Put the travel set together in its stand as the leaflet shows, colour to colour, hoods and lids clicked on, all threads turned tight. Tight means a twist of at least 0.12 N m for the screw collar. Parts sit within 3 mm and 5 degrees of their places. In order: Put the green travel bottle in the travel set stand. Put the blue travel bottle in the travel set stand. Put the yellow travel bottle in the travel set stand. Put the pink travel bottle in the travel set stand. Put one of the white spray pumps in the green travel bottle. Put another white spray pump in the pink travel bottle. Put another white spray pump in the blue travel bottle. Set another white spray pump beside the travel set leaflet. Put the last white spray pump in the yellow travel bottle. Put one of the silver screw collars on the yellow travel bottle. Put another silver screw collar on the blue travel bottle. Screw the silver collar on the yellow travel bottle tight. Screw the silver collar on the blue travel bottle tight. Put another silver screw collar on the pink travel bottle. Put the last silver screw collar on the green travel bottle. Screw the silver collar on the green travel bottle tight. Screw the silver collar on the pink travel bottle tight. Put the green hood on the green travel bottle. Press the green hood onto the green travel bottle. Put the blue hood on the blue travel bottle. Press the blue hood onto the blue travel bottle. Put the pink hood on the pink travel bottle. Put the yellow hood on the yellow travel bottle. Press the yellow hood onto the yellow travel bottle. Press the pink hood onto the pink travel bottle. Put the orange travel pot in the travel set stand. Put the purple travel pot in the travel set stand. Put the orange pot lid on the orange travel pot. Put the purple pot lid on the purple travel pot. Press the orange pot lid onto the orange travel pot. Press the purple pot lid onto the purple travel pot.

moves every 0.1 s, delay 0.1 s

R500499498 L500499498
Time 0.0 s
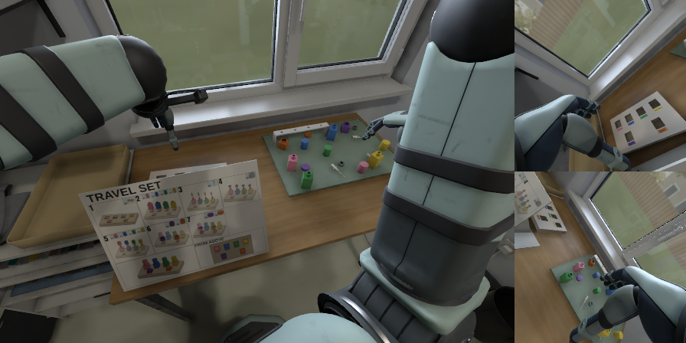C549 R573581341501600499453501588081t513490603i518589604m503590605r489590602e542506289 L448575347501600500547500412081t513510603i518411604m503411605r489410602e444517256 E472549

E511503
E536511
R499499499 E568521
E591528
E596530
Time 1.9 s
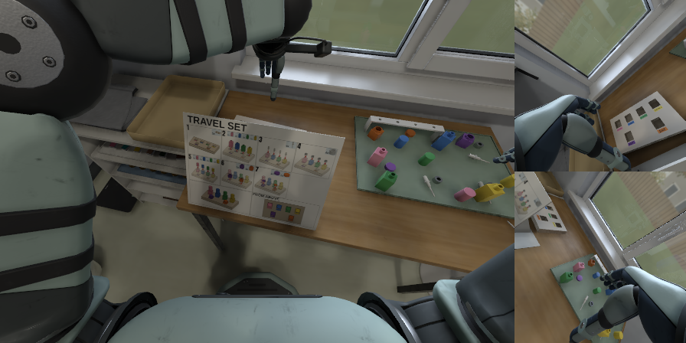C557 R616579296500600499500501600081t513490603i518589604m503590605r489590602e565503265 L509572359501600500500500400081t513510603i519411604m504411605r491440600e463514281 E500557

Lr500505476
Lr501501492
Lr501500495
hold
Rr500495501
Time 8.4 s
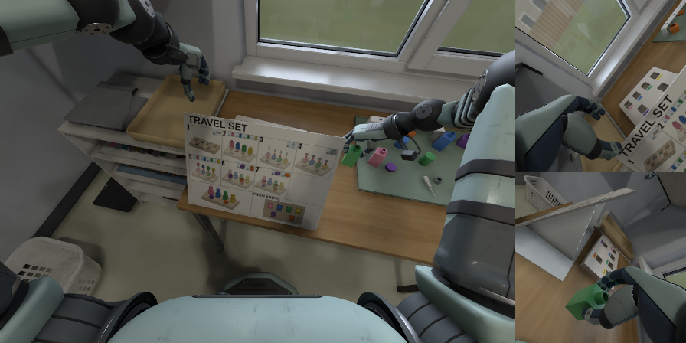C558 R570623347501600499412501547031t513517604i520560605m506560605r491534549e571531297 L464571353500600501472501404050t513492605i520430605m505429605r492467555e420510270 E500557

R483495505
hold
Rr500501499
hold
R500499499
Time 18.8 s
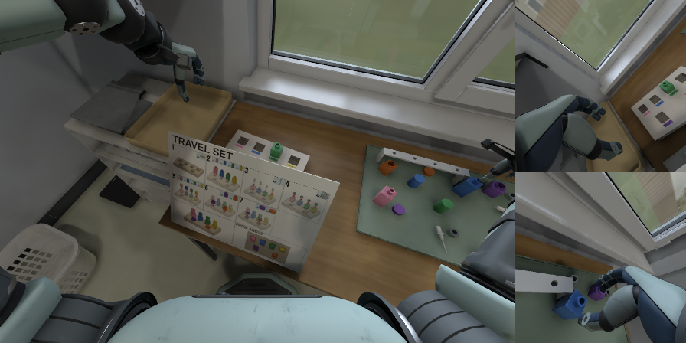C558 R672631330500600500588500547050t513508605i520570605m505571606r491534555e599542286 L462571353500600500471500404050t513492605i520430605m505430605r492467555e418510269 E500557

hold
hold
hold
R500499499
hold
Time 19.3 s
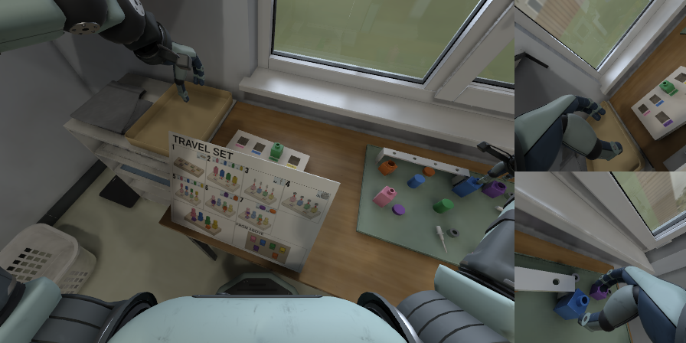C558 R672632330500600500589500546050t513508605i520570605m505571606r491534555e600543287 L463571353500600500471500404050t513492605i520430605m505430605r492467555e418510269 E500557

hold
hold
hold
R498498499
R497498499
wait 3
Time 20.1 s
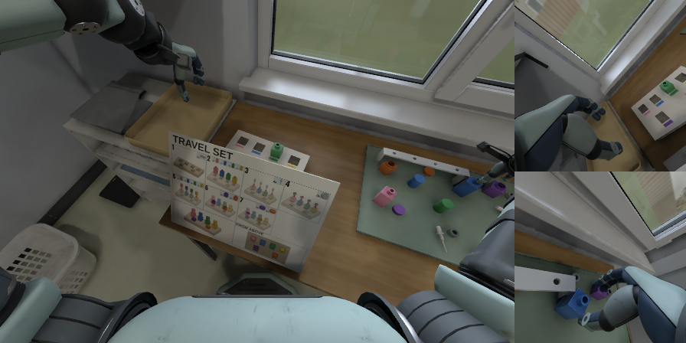C558 R672632330500600500589500547050t513508605i520570605m505571606r491534555e600543287 L463571353500600500471500404050t513492605i520430605m505430605r492467555e418510269 E500557

R498506501500496500500
R497514502500492500500
R498519501500493500500
R499519500500496500500t500502500i500498500m500498500
R499517500t500505500i500495500m500495500
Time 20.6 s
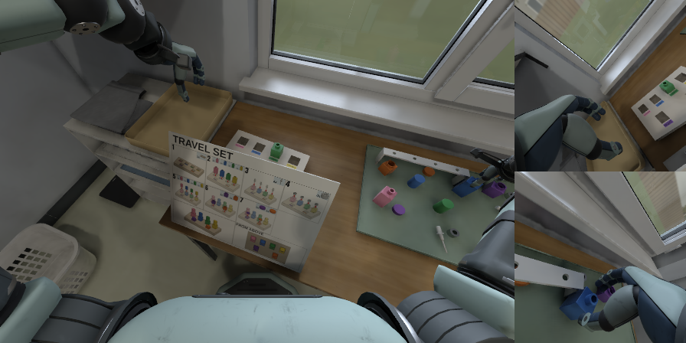C558 R671638330500600500584500554050t513508605i520570605m505571606r491534555e601547287 L463571353500600500471500404050t513492605i520430605m505430605r492467555e418510269 E500557

R498514500i500495500m500495500
R498508499t500505500i500495500m500495500
R499502499500500500500t499504500i500495500m500494500
Rt499504500i500495500m500494500
R499498499t500504500i500495500m500494500
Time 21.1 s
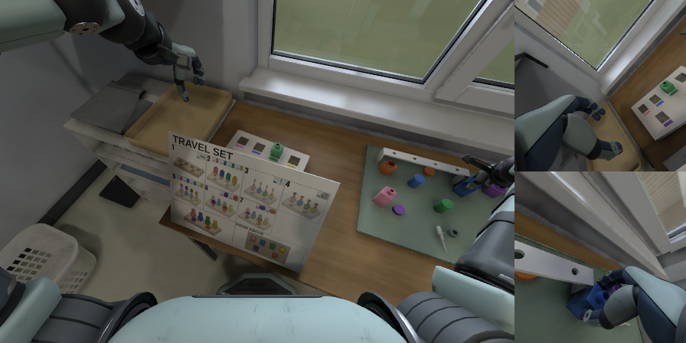C558 R671643331500600500584500554036t513514605i520563605m505563606r491534555e602551288 L462571353500600500471500404050t513492605i520430605m505430605r492467555e418510269 E500557

Rt500499500i500495500m500497500
Rt500503500i500499500m500498499
R499496499t501513498i499496499m500495498r500500499
R499485499t502522495i499493498m500492497r500500497
R499473499t502523494i499490498m500490497e494484499
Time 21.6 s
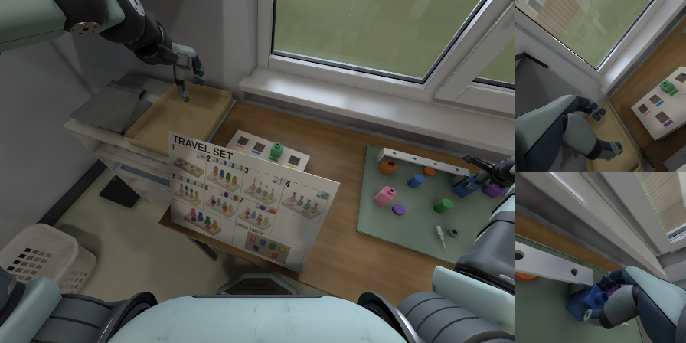C558 R671643331500600499584500554032t513516605i520560605m505560605r491534555e602551287 L462571353500600500471500404050t513492605i520430605m505430605r492467555e418510269 E500557

R499465498500498500500t501523494i499488497m500488496e493480497
R498460498500495500500t501522494r500500498
R495452499500490500500r500500498
R488448501500484500500m499488496r500500498
R469460506500480500500
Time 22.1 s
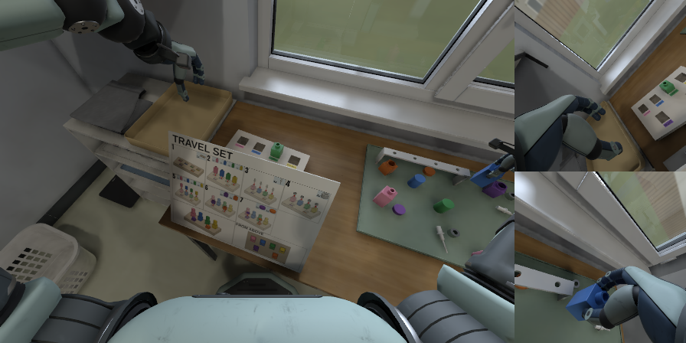C558 R670622331500600500578500563031t512517605i520560605m506560605r491534551e599539284 L462570353500600500471500404050t513492605i520430605m505430605r492467555e418510269 E500557

R450477511500479500500t502522494r500501498
R439490515500479500500
R436496516500480500500
R436498516500481500500r500501498
R437498515500481500500
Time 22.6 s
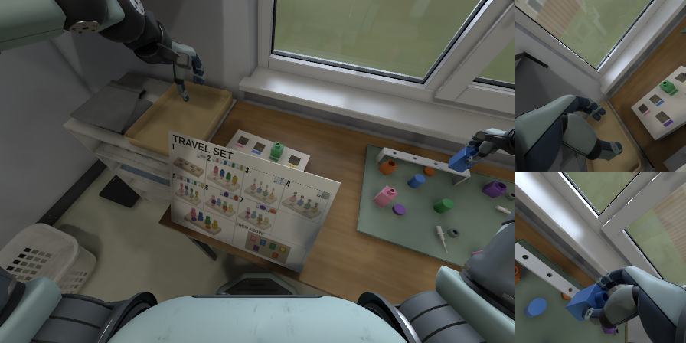C558 R643613337501600500550500587031t512517605i520560605m506560605r491535549e588525283 L463571353500600500471500404050t513492605i520430605m505430605r492467555e419510269 E500557

R436498515500481501500
R436499515500481501500
R436499515500481500500
R437498515501481500500
R436498515501481500500e470497507
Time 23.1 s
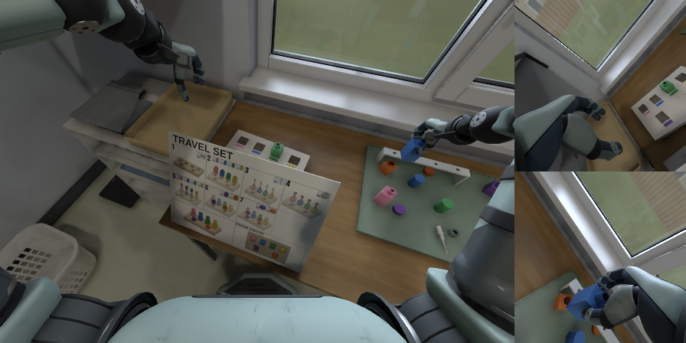C558 R610613346501600500518500598031t512517605i520560605m506560605r491535547e572519286 L463570353500600500471500404050t513492605i520430605m505430605r492467555e419510269 E500557

R437498515500481500500
R436499515500481500500
R437499515500481500500
R437499515500482501500
R437498515500482500500
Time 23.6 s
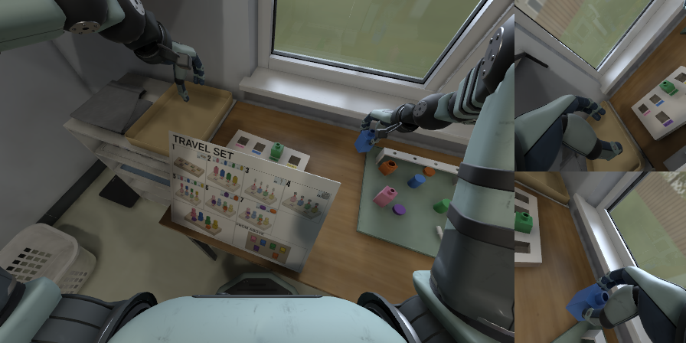C558 R577613354500600500483500599031t512517605i520560605m506560605r491535547e558517288 L463571353500600500471500404050t513492605i520430605m505430605r492467555e419510269 E500557

R437498515500481500500
R437498515500481500500
R438499515501481500500
R438499515501481500500
R438499514500481500500
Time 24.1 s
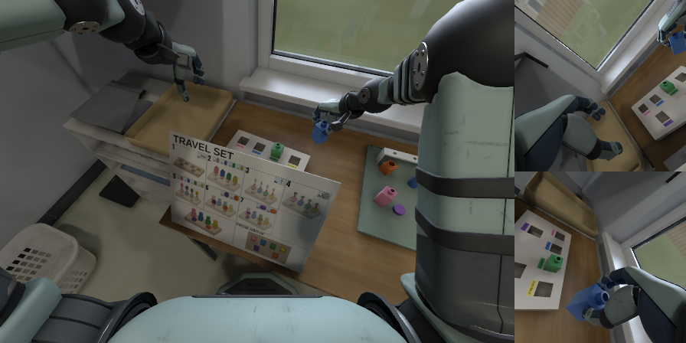C558 R541613363501600500448500586031t512517605i520560605m506560605r491535547e543521291 L463571353500600500471500404050t513492605i520430605m505430605r492467555e419510269 E500557

R437498514500481500500e489514510
R438498515501481500500
R439500515501481501500
R442509514500480500500
R449519512500479500500
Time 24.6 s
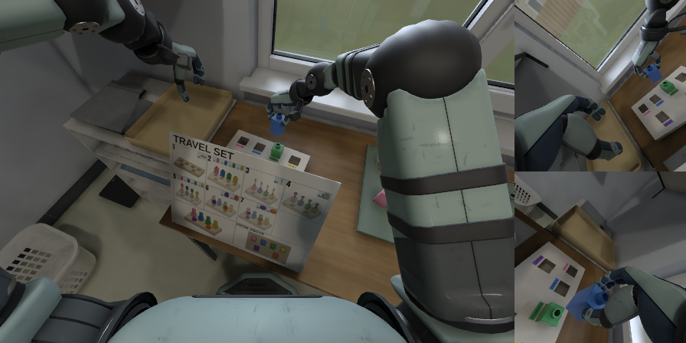C558 R512614370500600500424500565031t512517605i520560605m506560605r491535547e538528296 L463571353500600500471500404050t513492605i520430605m505430605r492467555e419510269 E500557

R470533507500481500500
R490542503501485501500
R500540500501492501500
R502530499501497500500
R501516499
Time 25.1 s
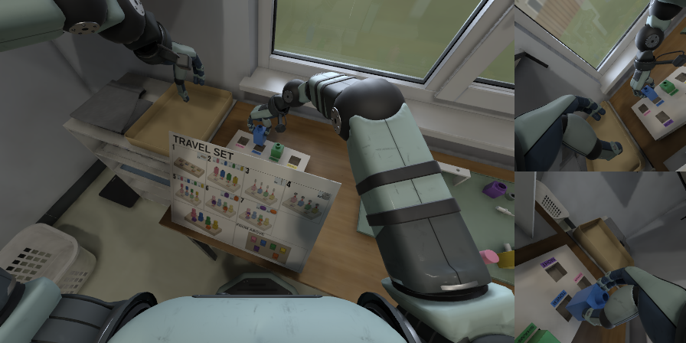C558 R500632372500600500410500544031t512517605i520560605m506560605r491535547e538548305 L463571352500600500471500404050t513492605i520430605m505430605r492467555e419510269 E500557

R500505498
hold
hold
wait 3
R502499499
hold
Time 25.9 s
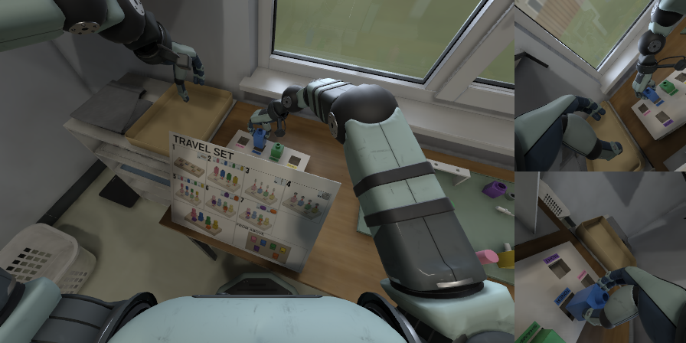C558 R500634372500600500410500544031t512517605i520560605m506560605r491535547e538551306 L463571352500600500471500404050t513492605i520430605m505430605r492467555e419510269 E500557

R502499498
hold
Rt503522494r500501500
hold
hold
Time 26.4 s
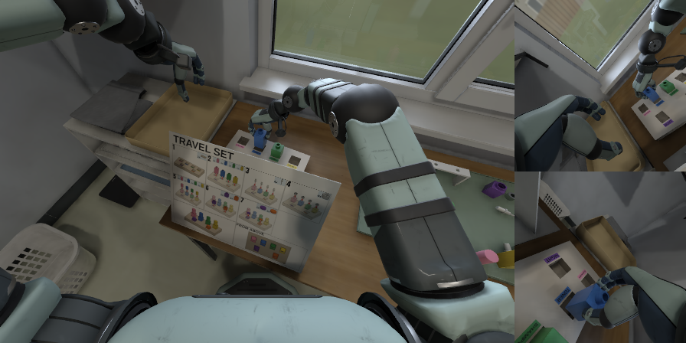C558 R501634372500600500410500544031t513517605i520560605m506560605r491536547e538551306 L463571352500600500471500404050t513492605i520430605m505430605r492467555e419510269 E500557

hold
hold
R500505498498500501500
R499510498497501501500
R499512498
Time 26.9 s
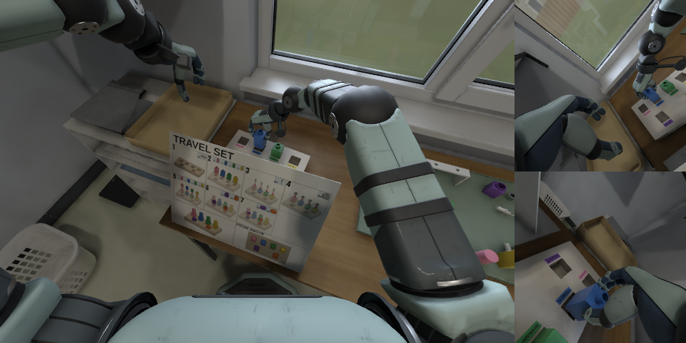C558 R500636372499600498410500544031t513517605i520560605m506560605r491536547e539553307 L463571352500600500471500404050t513492605i520430605m505430605r492467555e419510269 E500557

R500509499
R500505498
hold
hold
hold
R501504499
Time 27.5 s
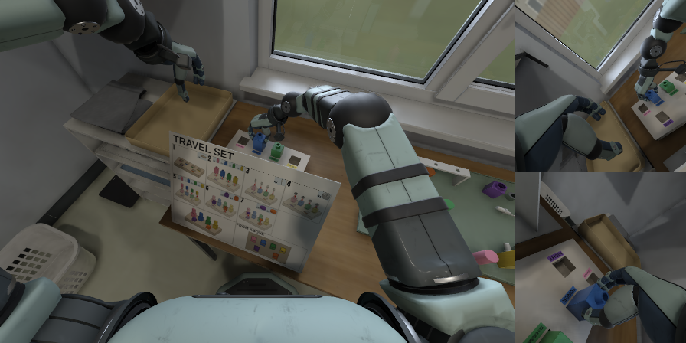C558 R500639372499600498410500545031t513517605i520560605m506560605r491536547e539555307 L463571352500600500471500404050t513492605i520430605m505430605r492467555e419510269 E500557

R501509499t501517496i499492498m499491497
R501511499t500506499i500497499m500497499
R500510498t500499500i500501500m500501500
R500505498
Ri500501500m500501500
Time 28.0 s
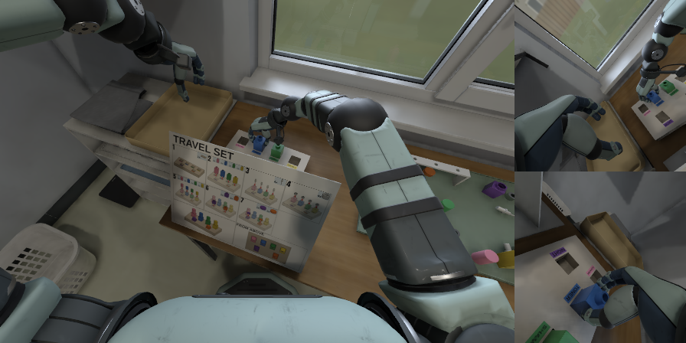C558 R500643372499600498410500545033t513515605i520560605m505560605r491536547e539558308 L463571352500600500471500404050t513492605i520430605m505430605r492467555e419510269 E500557

Rt500499500i500501500m500501500
R501498499t500498500i500503500m500503500
R501487499t500494500i500506500m500507500r500499502
R502475498t500499500i500502500m500502500r500499504
R509468495500501500500t500498500i500504500m500504500r500498505
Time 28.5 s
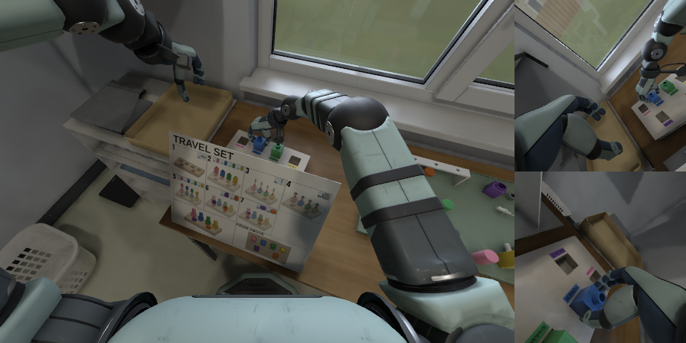C558 R500641372499600498411500545042t513511605i520565605m506566606r491536548e539557307 L463571352500600500471500404050t513492605i520430605m505430605r492467555e419510269 E500557

R519469491500503500500t500497500i500505500m500504500r500498505
R535476486500506500500r500499504
R548484482500508500500r500500503
R555489480500509500500r500500502
R555489480500509500500
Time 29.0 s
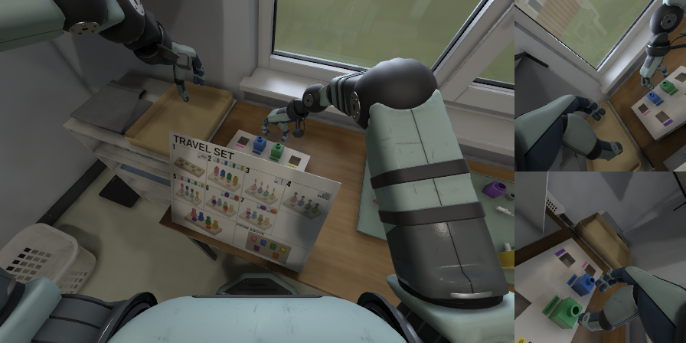C558 R519628365499600498416500554050t513508605i520570605m506570606r491534555e544537302 L463571352500600500471500404050t513492605i520430605m505430605r492467555e419510269 E500557

R555490479500509500500
R555490480500509500500
R553490480500509500500
R549491482500509500500
R540492485500507500500
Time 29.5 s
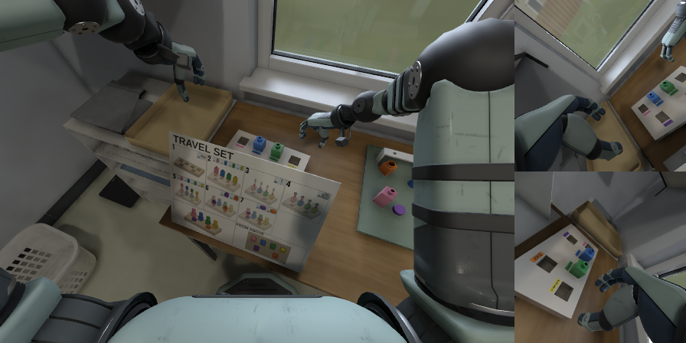C558 R547623356499600499426500567050t513508605i520570605m506570606r491534555e554527297 L463571353500600500471500404050t513492605i520430605m505430605r492467555e419510269 E500557

R530494488500505500500
R516497493
R505499497
hold
hold
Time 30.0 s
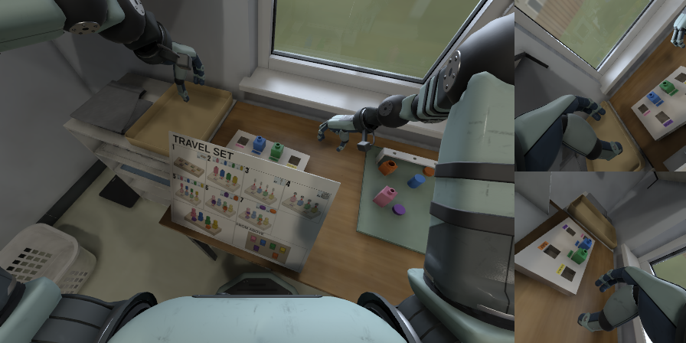C558 R555621353499600499429500571050t513508605i520570605m506570606r491534555e559525295 L463571353500600500471500404050t513492605i520430605m505430605r492467555e419510269 E500557

hold
hold
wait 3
B500499497
B499494486
R500500499 B498488471
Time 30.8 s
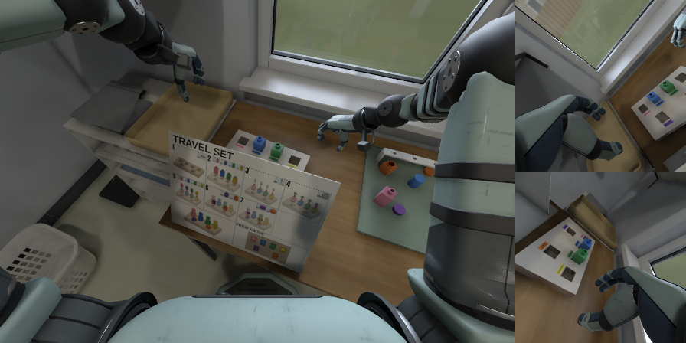C558 R555621353499600499429500570050t513508605i520570605m506570606r491534555e560525294 L463571353500600500471500404050t513492605i520430605m505430605r492467555e420510270 E500557

B497482456
B496476444
B495472435
B494470428
B494469425
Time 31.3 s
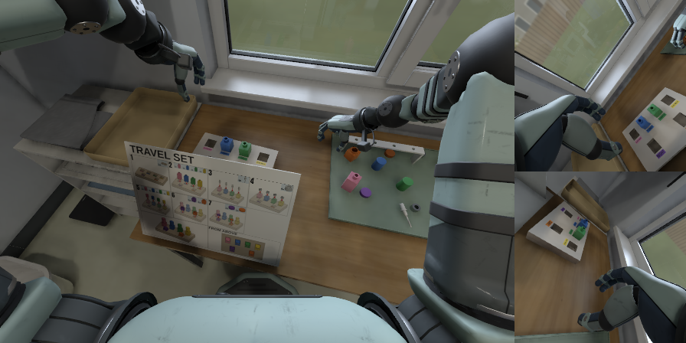C558 R555622353499600499429500571050t513508605i520570605m506570606r491534555e559525295 L463571352500600500471500404050t513492605i520430605m505430605r492467555e419510269 E500557

B494469425
B494470429
B494473436
B496478447
B497484459
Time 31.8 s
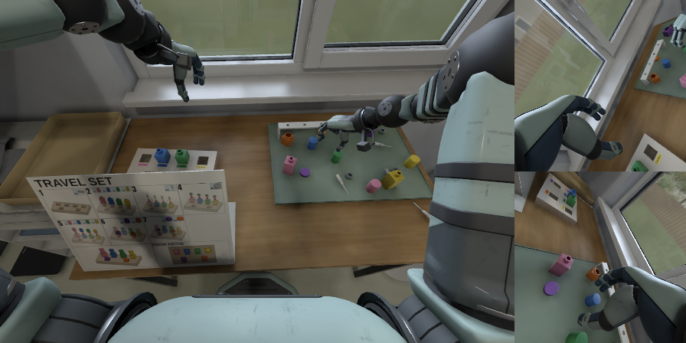C558 R554622353499600499429500570050t513508605i520570605m506570606r491534555e560525294 L462571352500600500471500404050t513492605i520430605m505430605r492467555e420510270 E500557

B498489474
B499495489
hold
hold
hold
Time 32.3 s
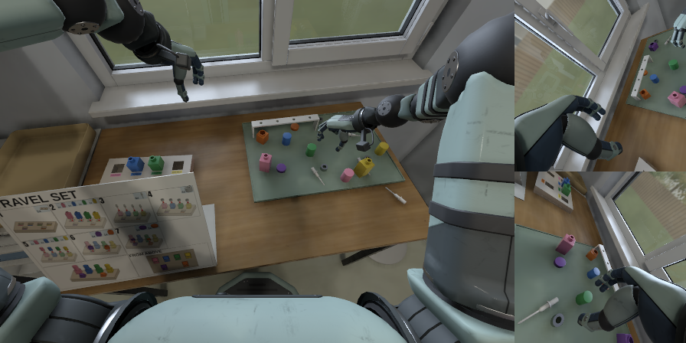C558 R554622353499600499429500570050t513508605i520570605m506570606r491534555e558525295 L462571353500600500471500404050t513492605i520430605m505430605r492467555e418510269 E500557

hold
hold
R513501497500503500500 L510511499
R526502495500507500500 L519524499
R540504494500510500500 L529537500
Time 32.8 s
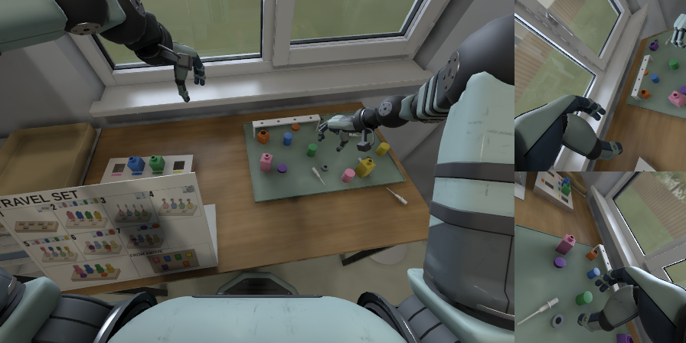C557 R556622353499600499430500571050t513508605i520571605m506570606r491534555e559525295 L464572353500600500471500404050t513492605i520430605m505430605r492467555e419510270 E500557

R549505493501512500500 L536543500
R555506492501514500500 L540547499
R556506491500514500500 L540548499i499500500
R550508491500513499500 L539548499
R540511493500511499500 L539549500500501500500
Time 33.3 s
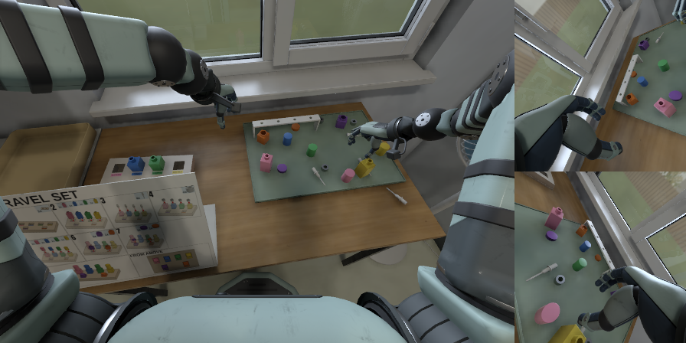C558 R581624350499600500447500585050t513508605i520571605m506570606r491534555e572527293 L482595353500600500471500404050t513492605i520430605m505430605r492467555e431515283 E500557

R523515496 L538549500
R509517498500502500500 L537548500
R500512499 L533545500e533532524
L528541499e528532520
L516534498
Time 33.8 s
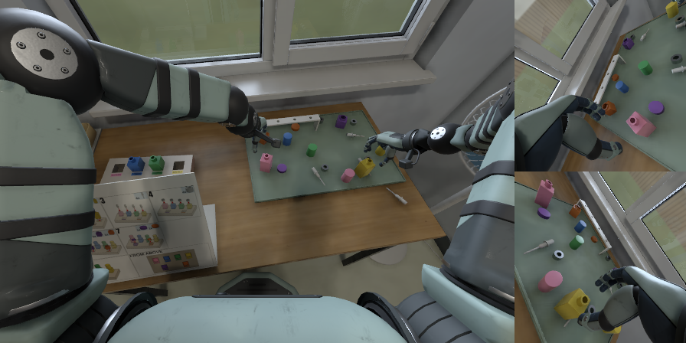C558 R592632348499600500456500590050t513508605i520571605m506570606r491534555e579533294 L503623353500600499471499404050t513492605i520430605m505430605r492467555e452531299 E500557

L506526498
L500514499
R499499499
hold
hold
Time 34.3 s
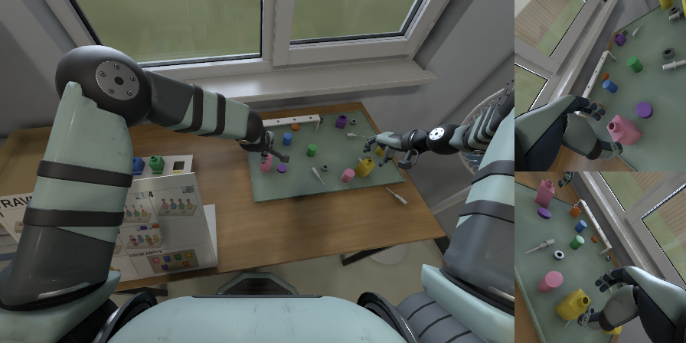C558 R592632348499600500456500590050t513508605i520571605m506570606r491534555e579532294 L507632353500600500471500404050t513492605i520430605m505430605r492467555e455536301 E500557

hold
hold
hold
R498499499 L498499500
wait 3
R498507500500501499500
R497515500 L499501499
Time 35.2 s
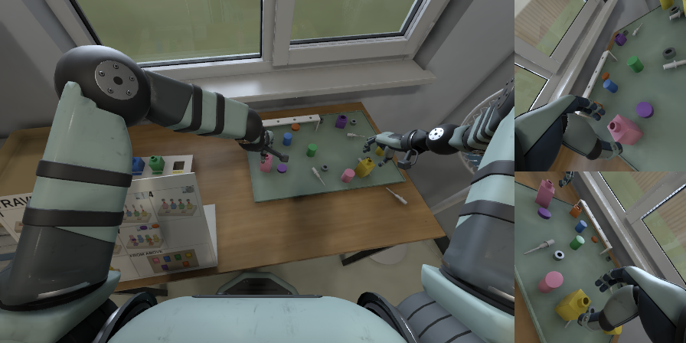C558 R592632348500600500456500590050t513508605i520571605m506570606r491534555e579533295 L506632353500600500471500404050t513492605i520430605m505430605r492467555e455536301 E500557

R497519500 L500510501
R498519499t499501500i500498500m500498500 L502520503500500499500t500499500i500501500m500502500
R499518499t499505500i500495500m500494500 L502525502t500495500i500505500m500505500
R499515499 L500522500m500505500
R499508499500500499500t500504500i500495500m500494500 L499513499i500505500m500505500
